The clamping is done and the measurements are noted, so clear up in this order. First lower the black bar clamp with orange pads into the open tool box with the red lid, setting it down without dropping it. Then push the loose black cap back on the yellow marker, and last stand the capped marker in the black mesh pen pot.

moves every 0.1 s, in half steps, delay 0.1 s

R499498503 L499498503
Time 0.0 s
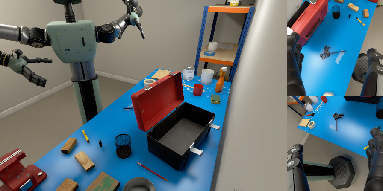C531 R376581443582548532510543410126t500425645i523574647m500574647r477574647e260529480 L479550512498576434402512518126t500576645i523426647m500426647r477426647e485525630

Ri500503499r500503499
Ri500511495r500511495
Ri500517491r500517491
Ri500521487r500521487
Ri500517489r500517489
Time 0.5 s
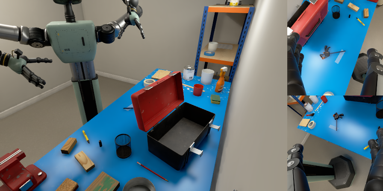C531 R376580443582548532510543410126t500425645i523586641m500574647r477586641e260529480 L479550512498576435402512518126t500576645i523426647m500426647r477426647e485525630

Ri500511492r500511492
Ri500508494r500508494
hold
hold
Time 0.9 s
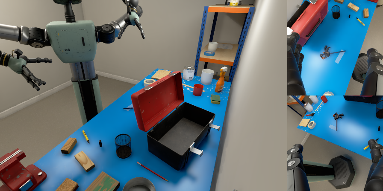C531 R376580443582548532510543410126t500424645i523601630m500574647r477601630e260529480 L479550512498576435402512518126t500576645i523426647m500426647r477426647e485525630

R509508509498500501500t500504500m500496500 L518504499496498505500t500496500i500504500m500504500r500504500
R525524516495500503500t500507500m500493500e508516485 L547512495491492509500t500492500i500508500m500508500r500508500
R544538526491500505500t500510500m500490500e514522476 L577518490485488515500t500490500i500510500m500510500r500510500
R556548531489500506500t500511500m500490500e525514471 L597524486483486518500t500489500i500510500m500510500r500510500
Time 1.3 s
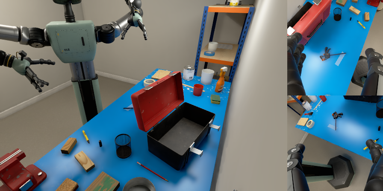C531 R379584445581550531510541409121t500429645i523603629m500568647r477603629e261530478 L486551510496572431401508514120t500570645i523432647m500432647r477432647e487528631

R563554536489500504500t500509500m500490500e536504467 L607528483481484519500t500491500i500510500m500510500r500510500
R563556536489500504500t500508499m500490499 L606528481480484518500t500492500i500511500m500511500r500511500
R561556537489500504500t500506499m500489499 L599528478480484518500t500494500i500511500m500511500r500511500
R560552536489500504500t500506500m500489500 L595528473482482517500t500494500i500511500m500511500r500511500
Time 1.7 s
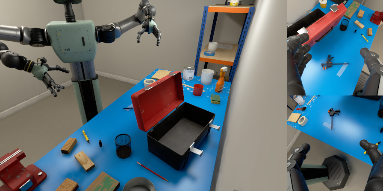C531 R393597453579555527509534406097t500440645i523603629m500555647r477603629e268532471 L508557505493561421400494504097t500560646i523445647m500445647r477445647e490538632

R559554536489500504500t500507500m500489499 L595532469481482515500t500493500i500511500m500511500r500511500
R561556537489500506500t500508500m500489494 L595534465482482512500t500493499i500511500m500511500r500511500
R560554536489502506500t500509500m500489489 L588536461483482511500t500492499i500512500m500512500r500512500
R559554538489502504500t500509499m500489486e575504466 L584538457485484510500t500491500i500512500m500512500r500512500e536528462
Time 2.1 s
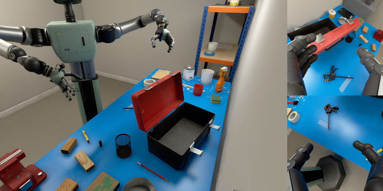C531 R407609460576560523508526404076t500447645i523603629m500541643r477603629e281533463 L529563497497549413402482493077t500553645i523458647m500458647r477458647e495544628

R559554538489500504500t500509496m500490490 L582542453487484509500t500490500i500511500m500511500r500512500
R559552536489500504500t500509493m500490494 L579544453491484509500t500490500i500505500m500505500r500505500
R559556536489500504500t500509490m500490498 L574548453493484508500t500490500i500505500m500505500r500504500
R558556539489500504500t500509487m500494499 L574550453493486508500t500490500
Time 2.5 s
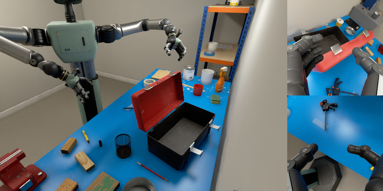C531 R421621468574565517507518402052t500458641i523603629m500528631r477603629e298535456 L548573486503542409405473485057t500543645i523468647m500468647r477469647e503549619

R557554537489502504500t500509490m500495500 L571552455496488509500t500489500
R559554536489502504500t500509494m500496500 L571554455499488507500t500496499i500503499m500503499r500504499
R559556538489502504500t500508498e602526495 L572558456502486508500t500488497i500507498m500507498r500508498
R559554538487502505500t500507500e603526501 L570560457502486508500t500498500i500499500m500499500r500501500
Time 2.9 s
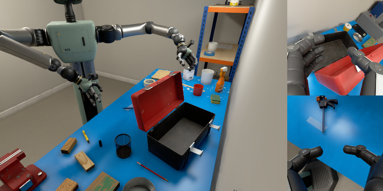C531 R432632475572568513506511401036t500468629i523603629m500522631r477603629e317541452 L563584477507540409408466478045t500534645i523471647m500471647r477471647e511552606

R560552540488500507500t500506500 L567562459505488509500t500496500i500501500m500501500r500501500
R563548541489500506500t500502500m500499500 L563566461507488508500t500501501i500496501m500496501r500496501
R560546540489502506500t500503499i500498502m500494498r500498502 L556572465510486506500
R562546544488502507500t500501500i500499500m500499500r500499500 L550578471515484506500i500498500m500498500
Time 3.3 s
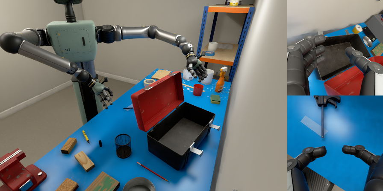C531 R446644483569572506506503400027t500475629i523603629m500520631r477603629e339547453 L579598467512544411413461469039t500530645i523473646m500473646r477474646e517558589

R562548544488502507500 L537586480520482503500
R561546542488502507500t500502500i500501499m500503501r500501499 L521590489527482499500
R555548538489502506500i500504496r500504496 L504590495529482495500
R545548532492502507500t500502500i500504496r500504496 L492584498528484494500
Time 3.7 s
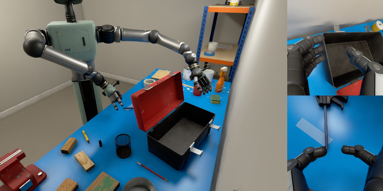C531 R460655492565576499505495400025t500476629i523599632m500519630r477599632e360555460 L588618462520557420419464454041t500530645i523471646m500471646r477471647e519564574

R529544520494502506500i500504496r500504496 L490570494522486495500
R515534510 L494546485514492497500
R503524505497500499500 L495526487508496498500
R499510503497500499500 L496508493
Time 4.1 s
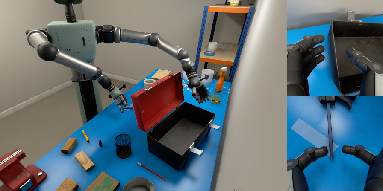C531 R468666497562578495504491401024t500478629i523600632m500520631r477600632e371562467 L588635460529569433423475441041t500530645i523471646m500471646r477471647e519568566

R497500504
hold
hold
hold
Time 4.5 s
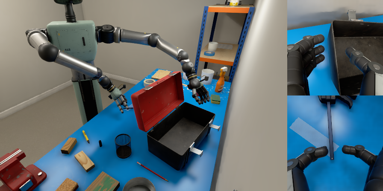C531 R468667497563578494504490401024t500478629i523600632m500520631r477600632e371563468 L588636459530569434423476440041t500530645i523471646m500471646r477471647e518568564

L496496500
R496496500 L494494501
R494496501
L495494503
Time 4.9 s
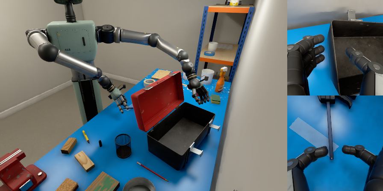C531 R468666497563578494504490401024t500478629i523600632m500520631r477600632e371563468 L588636459530569434423476440041t500530645i523471646m500471646r477471647e518568565

hold
hold
R503514505501500502500e506522506 L506512485
R507530508501500506500e505544509 L511530469503500501500t500498500i500501500m500501500r500502500e490516431
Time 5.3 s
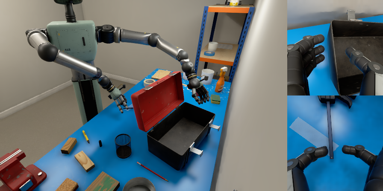C531 R468667497563578494504490401024t500478629i523600632m500520631r477600632e371563468 L588636459530569434423476440041t500530645i523471646m500471646r477471647e518568565

R506538506e507544512 L511546466t500495500i500504500m500504500r500505500e487518418
R501534502500500504500e509530513 L512548475r500505500e484520429
R497526504 L507546487t500495500i500504500m500504500r500505500e484522441
R498518505 L503534496502500499500t500496500i500504500m500504500r500504500e483520452
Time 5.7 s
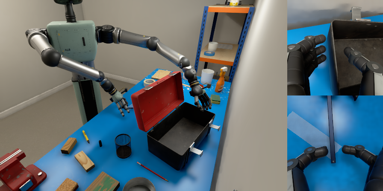C531 R469674498560580495504491401024t500478629i523600632m500520631r477600632e372571469 L591645453529570435424476440036t500527645i523474646m500474646r477475647e516571551

R497512504500500500500 L499524503t500499500i500501500m500501500r500501500e487518464
R496510502 L496520502t500494499i500503500m500503500r500503500e489518472
R498506501 L496510502t500499500i500501500m500501500r500501500
R498502501 Lt500499500
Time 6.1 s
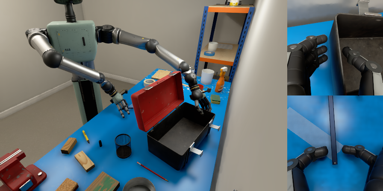C531 R469678499559581495504491401024t500478629i523600632m500520631r477600632e373573471 L592653452529571435424476440028t500523645i523477646m500477646r477478647e514574545

Lt500493498i500504499m500504499r500504499
Lt500501500i500501500m500501500r500501500
Lt500499500r500501500
Lt500503501i500500501m500500501r500498500
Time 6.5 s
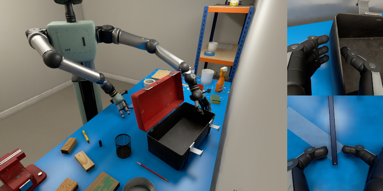C531 R469678499559581495504491401024t500478629i523600632m500520631r477600632e373574471 L592653452529571435424476440024t500521644i523479646m500479646r477480646e514575545

L496496505
Lr500499500
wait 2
R498500501
R498504501 L495496503
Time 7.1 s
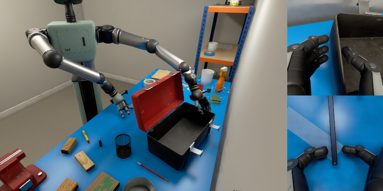C531 R469678498559581495504491401024t500478629i523600632m500520631r477600632e373573471 L592653452529571436424476440025t500522645i523479647m500479647r477479646e514575545

R496502502r500502498
Rr500502498
Rr500503498
hold
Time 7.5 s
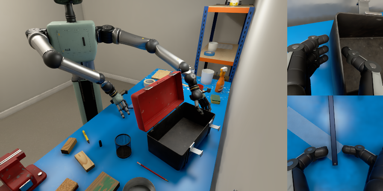C531 R469678499559580495504491401024t500478629i523600632m500520631r477600631e373574471 L592653452529571436424476440025t500522645i523479647m500479647r477479646e514574546

Rr500503497
hold
Rt500501501i500503497m500498500r500501499 Lt500499500i500502500m500502500r500501500
Rt500504500m500495500 Lt500496500i500505500m500505500r500504500
Li500505500m500505500
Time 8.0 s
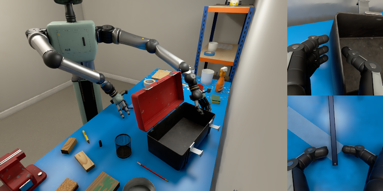C531 R469678499559580495504491401023t500479629i523600632m500520631r477603629e373574471 L592653452529571436424476440025t500522645i523479647m500479647r477479646e514574546

Rt500504500m500495500 Lt500496500i500506500m500506500r500504500
Rt500503500m500495500 Lt500496500i500506500m500506500r500504500
R497500499t500503500m500495500 Lt500496500i500506500m500506500r500504500
Rt500503500m500495500 Lt500496500i500506500m500506500r500504500
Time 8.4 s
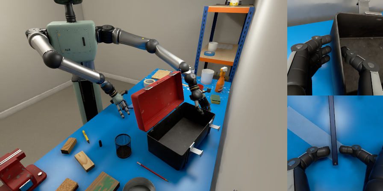C531 R469678499559581495504491400015t500482629i523599632m500515631r477603629e373574471 L592653452529571436424476440016t500518645i523485647m500485647r477483646e514574546

Rt500504500m500495500 Lt500496500i500506499m500506499r500504500
Rm500495500 Lt500496500i500506499m500506499r500504500
Rt500499500m500499499 Lt500496500i500505500m500505500r500505500
Rt500503498i500502498m500494496r500497502 Lt500501500i500499500m500500501r500505500
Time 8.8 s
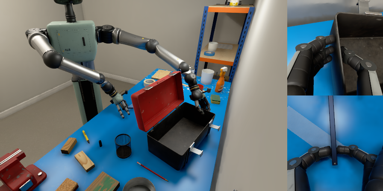C531 R469678499559581495504491400007t500485629i523599632m500509631r477603629e373574471 L592653452529571436424476440004t500514645i523492647m500492647r477488646e514574546

Rt500506497i500499501m500489493r500494505 Lt500501500i500499500m500499500r500505500
Rt500509496i500496503m500486492r500494505 Lr500505500
Rt500507497i500494504m500489494r500494505 Lt500496499i500504499m500504499r500500499
Rt500508496i500494505m500488493r500494505 Lt500491497i500507498m500507498r500502498
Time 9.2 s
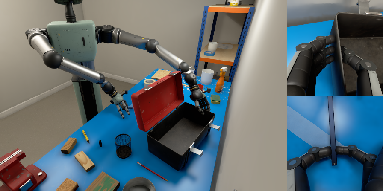C531 R469679498559581495504491401005t500485628i523598634m500508630r477601630e373574471 L592653452529571436424476440004t500514645i523492647m500492647r477493647e514574546

Ri500493504r500494505 Lt500486494i500509497m500509497r500505497
Ri500493504m500487492r500494505
Ri500493504 Lt500487494m500509496r500505498
Rt500508496i500493504r500494505
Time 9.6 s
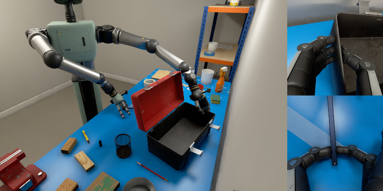C531 R469679498559581494504490401004t500486628i523588640m500508630r477599632e373574471 L592653452529571436424476440000t500512644i523493647m500494647r477494646e514574546

Ri500493504
Li500508496
R496498502503498501500 L493496504500500500500
R485496492502494504500 L488498511500496500500
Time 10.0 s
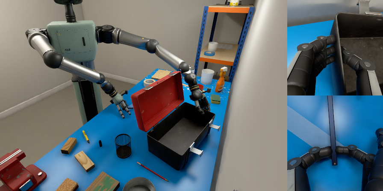C531 R469679498559581494504490401004t500486628i523582644m500508630r477599632e373574471 L592653452529571436424477440000t500512644i523493647m500494647r477494646e514574546

R469494480501490506500i500498501r500493505 L482498521500494500500
R452496469501486511500r500494505 L474498532501492502500
R441498464500484513500r500493505 L471498539501490502500
R439500458500486516500 L469498540500488500500
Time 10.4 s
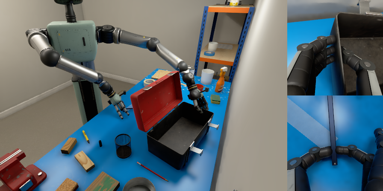C531 R464678494555583498512490401004t500486628i523579645m500508630r477593637e370569468 L589653455532571437427476436000t500512644i523494646m500494647r477494646e516572553

R439500458500488516500 L468498538500488500500
R439500458500490516500 L467498536498488501500
R438500456500490516500 L467498536498488501500
R439500458499492514500 L466498534500490500500
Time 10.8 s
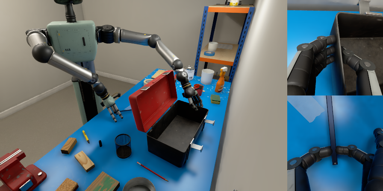C531 R453678486547589501521490403004t500486628i523579645m500508630r477590639e365562463 L584653462537571440432476430000t500512644i523494646m500494647r477494646e518569565

R438500456499494514500 L466498534500490500500
R440498460499494514500 L465498533500488500500
R441498459499496514500e491472496 L465498533500488500500
R441498459497498515500e495470498 L464498531501488502500i500508497r500503499
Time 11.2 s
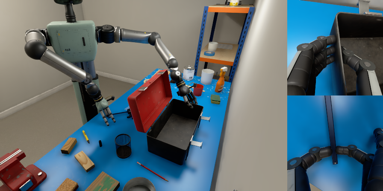C531 R440678477537593502528490405004t500486628i523579645m500508630r477590640e360557460 L578653469542570443438476425000t500512644i523494646m500494647r477494645e519567573

R443498463496498514500e498472501 L464498531501488502500
R451498468497498511500e498478501 L464498531500490500500
R463498477499498510500t500505498m500491495r500499501e498484501 L462498530500490500500
R480498488e504494503 L464498526500490500500
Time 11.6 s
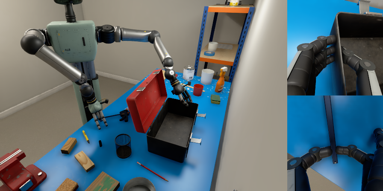C531 R427678467526597500532491406004t500486628i523579645m500508630r477589640e358550460 L570653476548571448447476419000t500512644i523494647m500494647r477494646e518565579

Rt500503499m500494497 L469498522500490500500
Rr500500499 L480498513
Rt500505498m500492496
Rt500506497m500490494
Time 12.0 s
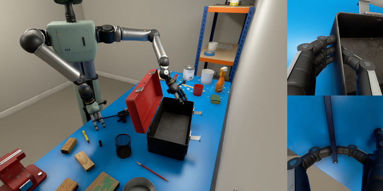C531 R424678466524597500533492406005t500486629i523579645m500508631r477588641e358549460 L565653480551571451452476415000t500512644i523494647m500494647r477494646e518564583

Rm500489494
Rt500507496m500488492
Rt500508496m500487492
Rt500504498m500493496r500500501 Lt500493497i500504498m500505498r500502499
Rt500500501m500500501r500501500 Lt500499500i500501500m500501500r500501500
Rt500499500 Lt500501500i500499500m500499500r500499500
Rt500499500m500501500
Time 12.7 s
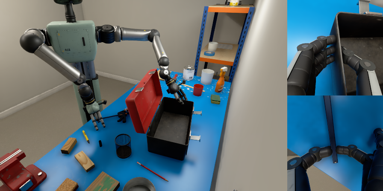C531 R424678466524597499533491406005t500486629i523579645m500508631r477587641e358549460 L565653480551571452452476415001t500513645i523493647m500494647r477494646e518564583

Rt500499499r500503498 Lt500501500i500499500m500499500r500498500
Rt500499500i500502499m500501499 L498498501i500499500m500499500r500498500
Rt500495500i500504498m500506499r500502499 Lt500505499i500494499m500494499r500494500
Rt500491500i500513492m500511498r500507495 Lt500509499i500488499m500487499r500490500
Rt500493500i500517490m500509499r500508494 Lt500511500i500486500m500486500r500487501
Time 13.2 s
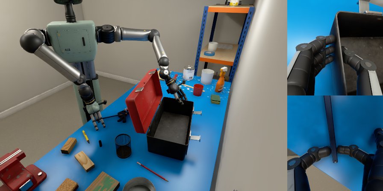C531 R424678466524597500533492406009t500484629i523579645m500510631r477590640e358549460 L565653480551571451452476415005t500514645i523492647m500492647r477492646e518564583

Rt500497500i500516490m500505500r500506496 Lr500489501
Rt500501500i500512491r500505496
Rr500505495 Lt500501500
Ri500504496r500505495
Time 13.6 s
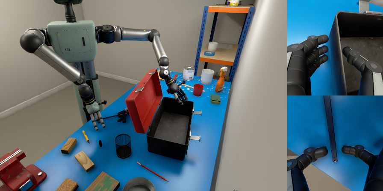C531 R424678466524597500533492406024t500477629i523597634m500519630r477596635e358549460 L565653480551571451452476415028t500524645i523478647m500479647r477479647e518564583

hold
Ri500502498
hold
Rr500507494
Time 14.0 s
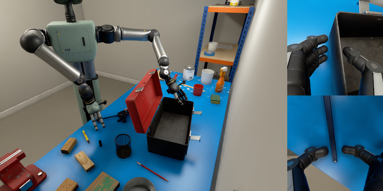C531 R424678466524597500533492406023t500479629i523602630m500519630r477598633e358549460 L565653480551571451452476415029t500525645i523477647m500478647r477477647e518564583

hold
Rr500504496
L498498501
R499498503
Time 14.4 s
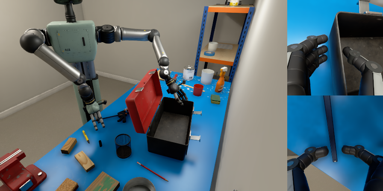C531 R424678466524597500533492406023t500479629i523602629m500519630r477602630e358549460 L565653480551571451452476415029t500525645i523477647m500478647r477477647e518564583

Rr500504497
Rr500504496
hold
R496496502r500501499 L497494499t500502500i500498500m500498500r500498500
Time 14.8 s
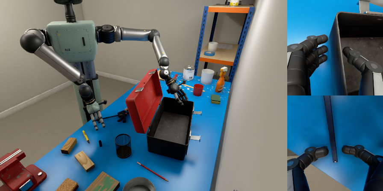C531 R425678466524597500533492406023t500479629i523602629m500519630r477602630e359549460 L565653480551571451452476415029t500525645i523477647m500478647r477477647e518564583

R496482502500502500500 L496478500m500497500
R498462501502508499500 L494460501
R497446499507522496500 L492442507
R496438497512534493500 L486432512498498501500t500502500i500498500m500499500r500499500
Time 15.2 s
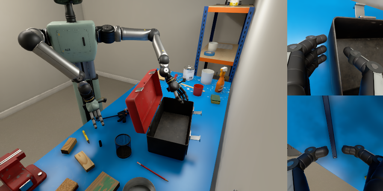C531 R425673466524597500528493404023t500479629i523602629m500519630r477603629e357546460 L564647480551571451452476416033t500526645i523476647m500475647r477475647e518563584

R494446497518544490500 L474432532498494505500t500505500i500495500m500496500r500495500
R494460497520550491500 L464442556497490511500t500508500i500492500m500492500r500492500
R495474496520552491500 L466470571494478522500t500510500i500490500m500490500r500489500
R497478495520554491500 L472498579489466534500t500512500i500489500m500488500r500489500
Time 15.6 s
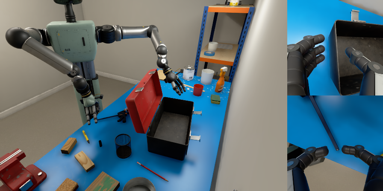C531 R424662465530595503494505400023t500479629i523602629m500519630r477603629e347542456 L559635489550573453459472413043t500531645i523470647m500470647r477470647e516558594

R496484493519552489500 L475518571487462539500t500513500i500488500m500488500r500488500
R493486492519552489500 L473524560489460538500t500513500i500488500m500488500r500488500
R493488490519552489500 L470526553489458538500t500513500i500488500m500488500r500488500e493500520
R494488489519552489500 L464526547488458536500t500513500i500488500m500488500r500488500e491504521
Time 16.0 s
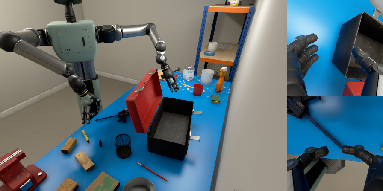C531 R424659463537593503460519410023t500479629i523602629m500519630r477603629e337546453 L554638502542581458490458410067t500543645i523458647m500458647r477458647e512555603

R492490493521552489500 L456526540487456534500t500513500i500488500m500488500r500488500
R491488491521552489500 L449526537489454534500t500513500i500488500m500488500r500488500
R491488487521552489500 L439526531490454533500t500513499i500488499m500488499r500488499
R490488485521550489500 L430526527491452530500t500511500i500488499m500489499r500488499
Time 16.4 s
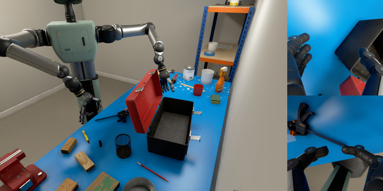C531 R423657460546589501429537440023t500479629i523602629m500519630r477603629e327551451 L544645512531588463536454419100t500559645i523442647m500442647r477442647e510555608

R490490485522550486500e458518498 L422526520492450527500t500511500i500490500m500490500r500490500
R490488485522552486500e461522499 L416522514494450526500m500494500r500494500
R489488483522552486500e461526499 L410520510495448525500m500497500
R488490482520550487500 L410518506495448523500
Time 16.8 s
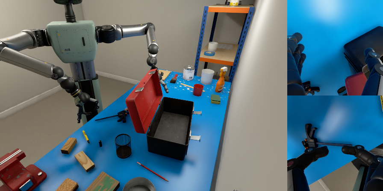C531 R422655457553585496417550474023t500479629i523602629m500519630r477603629e318555450 L529651516525591468568460439121t500570645i523430647m500431647r477430647e510555608

R487494484522550486500 L409520500496448523500
R487490484522550486500 L413516495498448522500
R486492483522550486500 L417514490498448522500
R486492483522550486500 L422512486499446523500
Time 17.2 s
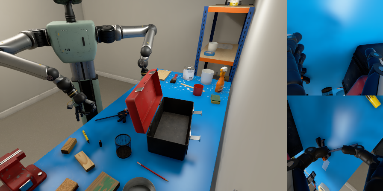C531 R419652452558580488422560520023t500479629i523602629m500519630r477603629e309561451 L507656516520595476594475476124t500572645i523430647m500430647r477430647e514557600

R484494484522548486500 L432508480501446522500
R485494485522550486500e478522505 L439506476500446521500
R482496484521550484500e481516506 L448504471500446521500
R483496486521550484500e481520506 L458502468500446521500
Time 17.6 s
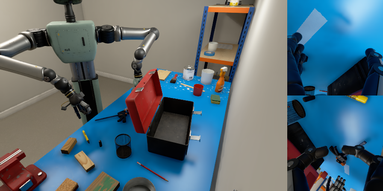C531 R417652448560577480440560553023t500479629i523602629m500519630r477603629e303566452 L495658512513597481599489511124t500572645i523430647m500430647r477430647e518562586

R482498484524550485500e481522506 L463500465502446520500
R482500487524550485500 L467498464503446521500
R481498485523550483500 L469494460502446520500
R479500486523550483500 L470492457502444520500
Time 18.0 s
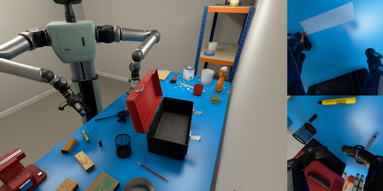C531 R413651444559575469477552582023t500479629i523602629m500519630r477603629e299570453 L486658503503599486584505553124t500572645i523430647m500430647r477430647e519564574

R478498485524548485500 L468490458503446519500e499502448
R479498486524548485500 L465488457505446518500
R477500487523550483500 L463488457505446518500
R477500487523550483500e493512504 L458488457507446517500
